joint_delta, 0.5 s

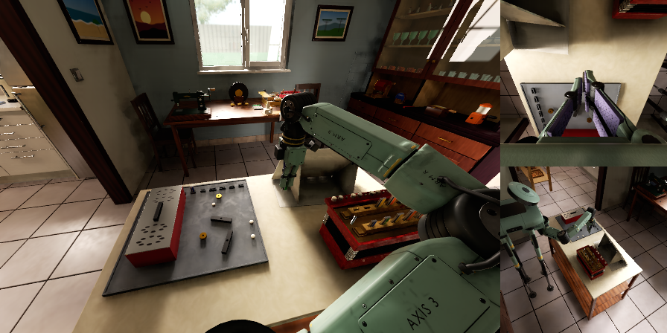R joints 79 111 -76 101 -67 99 114, 656 -188 204, 0 0 -100, -100 -6 0, 3. Torso joints 615. Base. Camera 243 -12 571, 81 -11 -58, -13 -99 0

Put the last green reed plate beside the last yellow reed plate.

R635482522441473550316497 B500500500
